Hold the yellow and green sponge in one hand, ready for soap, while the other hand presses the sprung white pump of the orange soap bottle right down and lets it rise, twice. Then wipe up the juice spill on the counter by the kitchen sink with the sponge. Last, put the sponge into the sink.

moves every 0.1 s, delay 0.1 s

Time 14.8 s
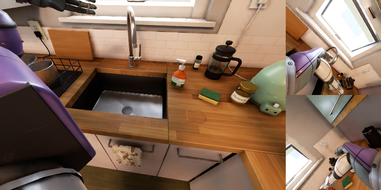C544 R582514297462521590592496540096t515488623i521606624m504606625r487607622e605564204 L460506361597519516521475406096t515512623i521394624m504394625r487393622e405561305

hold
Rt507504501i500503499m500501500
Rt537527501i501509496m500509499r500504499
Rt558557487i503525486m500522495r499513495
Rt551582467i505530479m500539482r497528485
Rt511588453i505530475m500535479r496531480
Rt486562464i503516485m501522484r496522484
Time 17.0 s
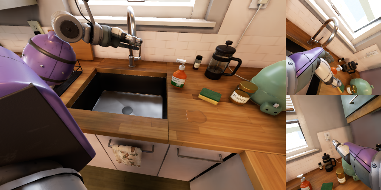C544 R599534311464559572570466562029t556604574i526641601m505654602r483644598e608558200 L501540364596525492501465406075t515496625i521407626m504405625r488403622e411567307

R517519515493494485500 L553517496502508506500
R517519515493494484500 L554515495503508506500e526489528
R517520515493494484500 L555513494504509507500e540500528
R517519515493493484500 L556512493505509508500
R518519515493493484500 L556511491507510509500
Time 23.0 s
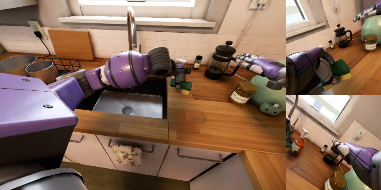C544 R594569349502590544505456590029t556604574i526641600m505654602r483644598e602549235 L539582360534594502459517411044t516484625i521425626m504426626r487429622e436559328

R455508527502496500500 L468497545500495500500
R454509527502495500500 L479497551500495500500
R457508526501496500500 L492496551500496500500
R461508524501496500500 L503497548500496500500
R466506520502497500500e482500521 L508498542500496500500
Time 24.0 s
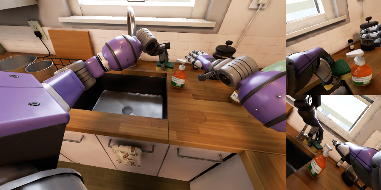C544 R560575369498588547495453588029t556604574i526641600m505654602r483644598e587548255 L530580397534594506470517406044t516484625i521425626m504426626r487429622e444555332

L500500500500499500500i500502500
hold
hold
R491503506 L506501497
R482505513 L511501495
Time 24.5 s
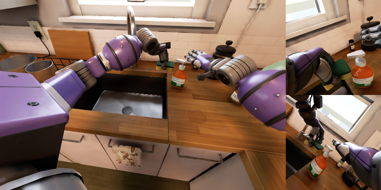C544 R559575370498588547496453588029t556604574i526642600m505654602r483644598e586548256 L530580398534594506471517406044t516484625i521424626m504426626r487429622e445556332

R478508515 L513502495
R482511513 L511501497
R489516508i500501499 L507501498
R495520504
R499522501i500502497
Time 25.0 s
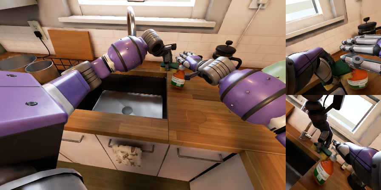C544 R551581375497588547495453588029t556604574i526642599m505654602r483644598e578551261 L535580396534594506470517406044t516484625i521424626m504426626r487429622e448557332

R499522500i500501498
R500522500i501501499
R501525499i501500500 L500500500
R501526500i501497503
R501526500i502496505
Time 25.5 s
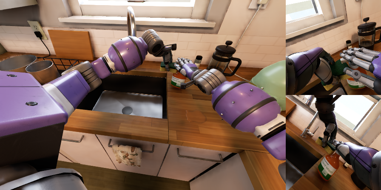C544 R550590376497587549495451587034t556604574i526649590m504655599r483644598e576557260 L535580396534594506470517406044t516484625i521424626m504426626r487429622e448557332

R501524499i502493508
Ri502491511
Ri503490512m500494508
Ri503489514m500493509
Ri503487515m500492510
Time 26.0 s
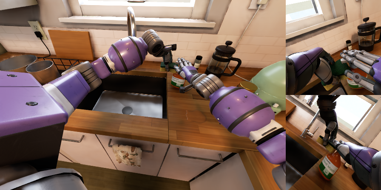C544 R550591377496585552496448585036t556604574i526651586m504658596r483644598e576559260 L535580396534594506470517406044t516484625i521424626m504426626r487429622e448557332

Rm500493508
Ri503487514m500493509 L501500503
Ri503486515m500493509 L501500504
Ri503484517m500492511
Ri503483518m500491511
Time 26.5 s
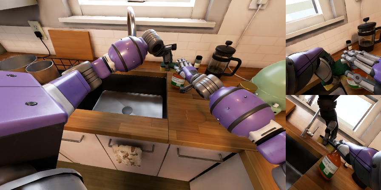C544 R550592377497585552496448585035t556604574i527649588m504658595r483644598e575559260 L535580396534594506470517406044t516484625i521424626m504426626r487429622e449557333

Ri503482519m500490512
Ri503484518m500489513
R501516498i503483519m500489513
R501509498i502481520m500489513
R501500498m500488514
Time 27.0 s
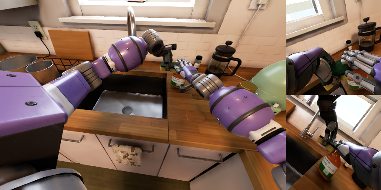C544 R550591377496585552496448585033t556604574i527647591m504656599r483644598e576558260 L535580396534594506470517406044t516484625i521424626m504426626r487429622e449557332

R501492498m500488512
R501485499i502484515m500490509
R501481499i501486512m500493506
R501480499i500489509m500503497
R500481499i499491507m500508493
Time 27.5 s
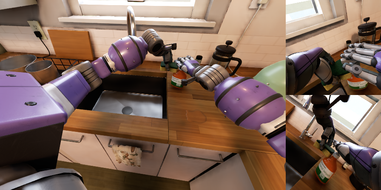C544 R550582376497588548496452587019t556604574i529632607m505642613r483644598e578551261 L535580396534594506470517406044t516484625i521424626m504426626r487429622e449556332

R500484500i499497502m500508492
R500490500i499506496m500507493 L500501500
R500499500i498512491 Le499497501
R500510500i498511491
R500519500i499508492
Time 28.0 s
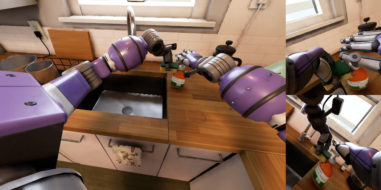C544 R550577376498588547495453588026t556604574i527636605m505653602r483644598e579549261 L535580396534594506470517406044t516484625i521424626m504426626r487429622e448556332

R500524500i500506493
R500527500
R499529499
R500528499
R500528500i500499502m500501499
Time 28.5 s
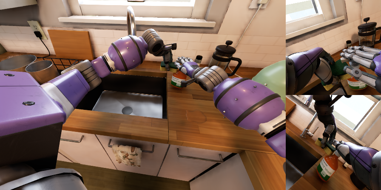C544 R550589376497588548495452588033t556604574i526647592m504656600r483644598e577556260 L535580396534594506470517406044t516484625i521424626m504426626r487429622e448556332

R501526500
R501522499i501495507m501496506
R501520499i501493510m501493509
Ri502492511m501491512
Ri502490513m501490513
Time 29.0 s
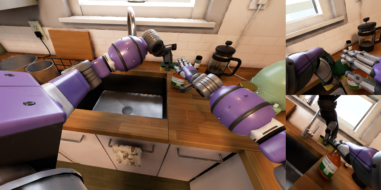C544 R550592377497586551496449586038t556604574i526652585m504661592r483644598e576558260 L536580396534594506470517406044t516484625i521424626m504426626r487429622e448556333

R501513499i502489515m501489514
R501502499i502488516m501488514
R501490499i501486517m501488514
R501481499i501487515e504485503
R500475499i501487514m501493507
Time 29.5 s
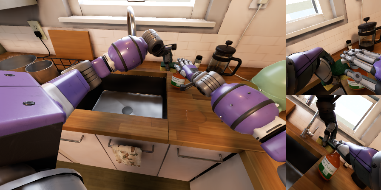C544 R550587376497587549496451587029t556604574i527645595m505650605r483644598e577554260 L535580396534594506470517406044t516484625i521424626m504426626r487429622e448556332

R500472499i500489512m500497503
R503470497m500505496 L495501500
R508472493499501500500i499503497m499507494 L483501498
R516476487499502500500i499506493m499506494 L473502490
R526484479499503500500i499507493 L472504475
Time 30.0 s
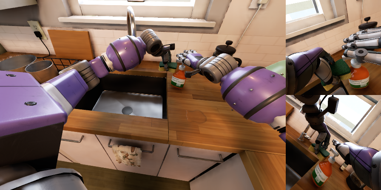C544 R553573374498588547497453588025t556604574i527635606m505652604r483644598e583547259 L531580396534594507471517406044t516484625i521424626m504426626r487429622e442555331

R535489473498504500500i500507493m500502497 L481507462
R540492468498505500500m500500499 L497509453
R541492467498505500500 L514510453
R542493467498505500500 L530511459e517513501
R542492467498505500500 L541511465500501500500e532516504
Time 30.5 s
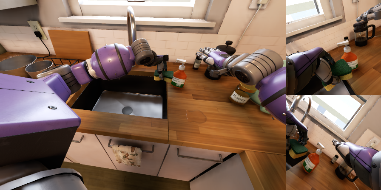C544 R572567359502589545503455589030t556604574i527644597m504653602r483644598e598544243 L528584375534594507471517406044t516484625i521424626m504426626r487429622e435559328

R542493467498505501500 L545510468e539518503
R539493469498505501500 L544510469e541518500
R535492472498505500500 L545510468e544517498
R529494477498504500500 L544510469e543515496
R524496481498503500500 L543511469e544514494
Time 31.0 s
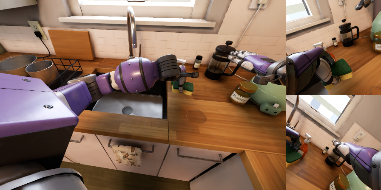C544 R593563342506591542512458590030t556604574i527644597m504653602r483644598e607541227 L552590358534594507470517406044t516484625i521424626m504426626r487429622e457568328

R517497486 L539512471e539512492
R508499493499501500500 L533516475
L524521481500501500500
L513528487
L504527489
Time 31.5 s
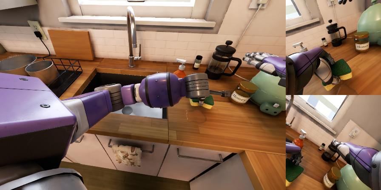C544 R599562337506591540514459590030t556604574i527644597m504653602r483644598e609540223 L569598345533594506469517406044t516484625i521424626m504426626r487429622e471574323

L497518483
R500500500 L493507476
L491503472e495506496
L491502472r500502499e496505496
L491502472e498506495
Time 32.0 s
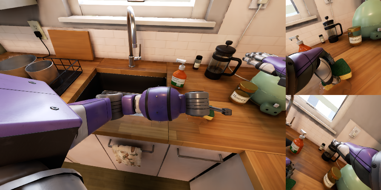C544 R599562337506591540514459590030t556604574i527644597m504653602r483644598e609540224 L567604334534594507469518407044t516484625i521424626m504426626r487429622e469579319

L490501472
L486501474r501502499
L482501482r501501500
L476501493
L476501505r500501500
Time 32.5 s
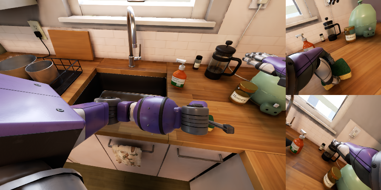C544 R599562337506591540514459590030t556604574i527644597m504653602r483644598e609540224 L560604322534594507469518407044t516484625i521424626m504426626r488427622e464582317

L481501517e477492507
L490501524e484490509
L500500528e493491508
L507501528e500493506
L510500528e504493505
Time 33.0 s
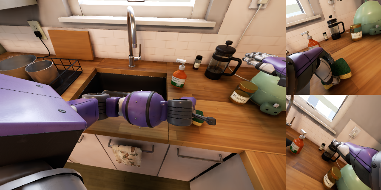C544 R598562337506591540514459590030t556604574i527644597m504653602r483644598e609540224 L554604332533594506469517406044t516484625i521424626m504426626r487427622e457578321

L510500528e505493505
L510500528
L508497526500499500500
L504489521500497500500
L496479519500494499500
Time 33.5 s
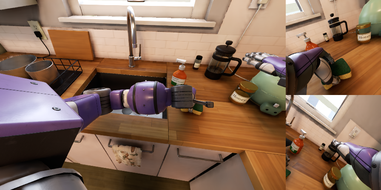C544 R599562337507591540514459590030t556604574i527644597m504653602r483644598e609540223 L559604346533594506470517406044t516484625i521424626m504426626r487427622e460574323

L484473520500491499500
L473474524500489500500e486486509
L464480530500488500500e479486508
L461487533500488500500e475488505
L462491531500488500500e476490503
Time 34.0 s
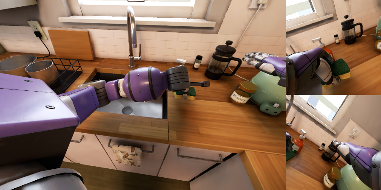C544 R599562337506591540514459590030t556604574i527644597m504653602r483644598e609540223 L546592359532594512487517402044t516484625i521424626m504426626r487427622e452568327

L465492529501489500500e478490502
L471494524500492501500
L479495518500494501500
L489497509
L497500503
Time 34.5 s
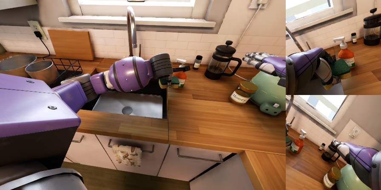C544 R599562337506591540514459590030t556604574i527644597m504653602r483644598e609540223 L531588372529594517503517401044t516484625i521424626m504426626r487427622e444565327

L501500500
L501500500500499500500
hold
hold
hold
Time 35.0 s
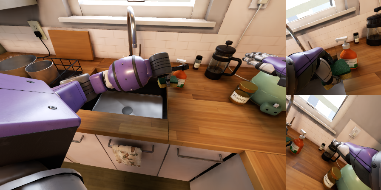C544 R599562337506591540514459590030t556604574i527644597m504653602r483644598e609540223 L531588372529594517504517402044t516484625i521424626m504426626r487427622e444565327

L500500499
L500500498
L500500498
hold
hold
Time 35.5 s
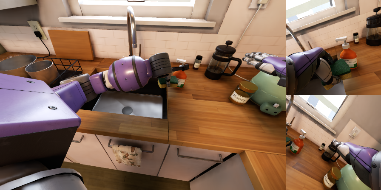C544 R599562337506591540514459590030t556604574i527644597m504653602r483644598e609540224 L531588372529594517504517402044t516484625i521424626m504426626r487427622e444565327

L490500507499504502500
L480500516498508504500
L472501523498510505500
L470504525498512506500
L468508527497514508500
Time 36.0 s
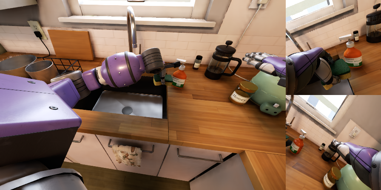C544 R599562337506591540514459590030t556604574i527644597m504653602r483644598e609540223 L522589378525596512491515401044t516484625i521424626m504426626r487427622e435559327

L469513526497515508500
L474520522497515508500e486488499
L478527518497516509500
L486535512497516508500
L493543508497515508500
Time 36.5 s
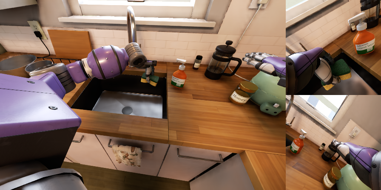C544 R598562337506591540514459590030t556604574i527644597m504653602r483644598e609540223 L508599389512599501463505407044t516484625i521424626m504426626r487427622e429555326

L498550504497515509500
L501553501497515508500
L501554500498512506500
L500553500499508505500
L500551500499504503500
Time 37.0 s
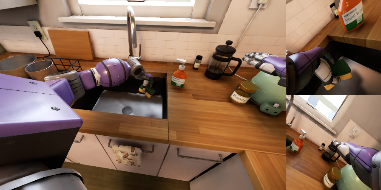C544 R598562337507591540514459590030t556604574i527644597m504653602r483644598e609540223 L506626391498600494441494419044t516484625i521424626m504426626r487427622e438564326

L501550499
L500547499
L500541500e517513495
L500535500e517511496
L500528501e517510496
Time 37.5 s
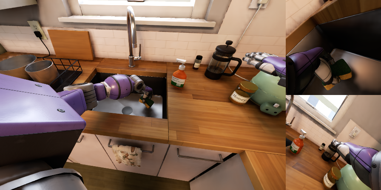C544 R599562337507591540514459590030t556604574i527644597m504653602r483644598e609540223 L506650391496600493439492421044t516484625i521424626m504426626r487427622e448573324

L500521500
L500515500501500500500
L500508500
hold
hold
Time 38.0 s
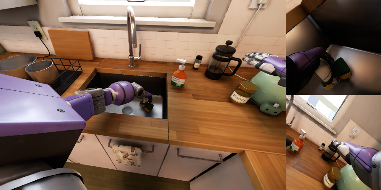C544 R599562337507591540514459590030t556604574i527644597m504653602r483644598e609540223 L506659391497600494439493421044t516484625i521424626m504426626r487426622e452575322

Lt499493500r500501499
Lt499499500i500498500m500497500r500496500
Lt499508500i500489500m500487500r500487500
Lt499514500i500483500m500482500r500483500
Lt499513499i500485499m500484499r500484499
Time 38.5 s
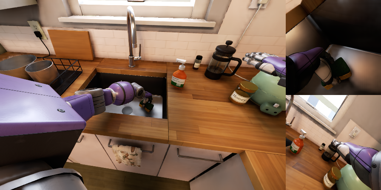C544 R599562337506591540514459590030t556604574i527644597m504653602r483644598e609540224 L506659391497600494439493421058t515490625i521417626m504417626r487418622e452575322

Lt500509499r500491499
Li500497500m500497500
Lt500501500
L500498500i500501500m500501500
L500488500i500501500
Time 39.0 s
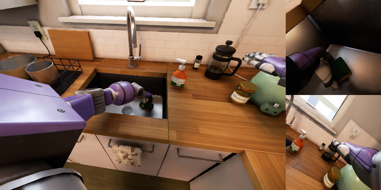C544 R599562337506591540514459590030t556604574i527644597m504653602r483644598e609540223 L506659391496600494439493421080t515501624i521405625m504406626r487406622e452575322

L500475500
L500464500
R500500500 L500458500
L500452500
L500450499501500499500
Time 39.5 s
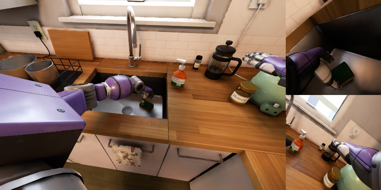C544 R599562337506591540514459590030t556604574i527644597m504653602r483644598e609540223 L506642391497600494439493421079t515501624i521406625m504406625r487406621e441568325

L502451498503500498500
L503449496505500497500e479479503
L505450494508500496500
L506450493511500495500
L507454491512500495500
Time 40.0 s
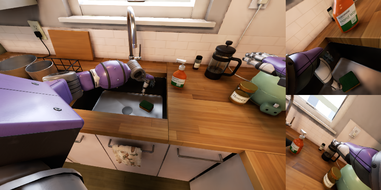C544 R599562338506591540514459590030t556604574i527644597m504653602r483644598e609540224 L508616389502600505440505420079t515501624i521406625m504406625r487406621e430559325

L508454491513500494500
L508458492513501494500
L506465493511501495500
L505470494509500496500
L504478496506500497500
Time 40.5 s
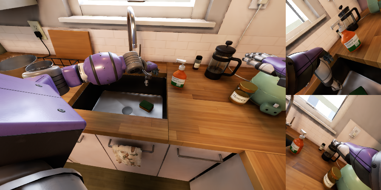C544 R599562338506591540514459590030t556604574i527644597m504653602r483644598e609540224 L512593386511596527441528425079t515501624i521406625m504406625r487406621e423554324

L502488498503500498500
hold
hold
hold
hold
